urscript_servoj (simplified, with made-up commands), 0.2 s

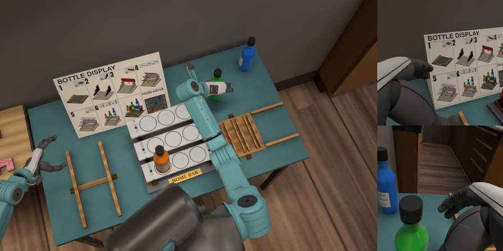R joints 49 9 -13 70 -33 -104 122, 609 -395 178, 48 -24 -85, -45 -89 0, 84, tips 15 -3 125, 21 96 125, 4 96 125. L joints 55 75 -53 113 88 -38 43, 495 249 271, -2 -65 -76, -100 2 0, 92, tips 18 -23 124, 24 -129 111, 4 -132 118. Torso joints 313. Base. Camera -9 -17 1493, 35 -15 -93, -37 -93 1
right: servoj([0.8504, 0.1648, -0.2214, 1.2228, -0.5735, -1.8066, 2.1302])
right: rq_move(32)
right: set_thumb([0.015, -0.003, 0.125])
right: set_index([0.021, 0.096, 0.125])
right: set_middle([0.004, 0.096, 0.125])
left: servoj([0.9516, 1.3042, -0.9292, 1.9730, 1.5381, -0.6619, 0.7504])
left: rq_move(11)
left: set_thumb([0.018, -0.023, 0.124])
left: set_index([0.024, -0.129, 0.111])
left: set_middle([0.004, -0.132, 0.118])
set_torso([0.313])
set_base([0.000, 0.000, 0.0000])

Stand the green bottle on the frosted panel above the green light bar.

right: servoj([0.8636, 0.1608, -0.2178, 1.1592, -0.5714, -1.7618, 2.1535])
right: rq_move(31)
right: set_thumb([0.015, -0.003, 0.124])
left: rq_move(10)
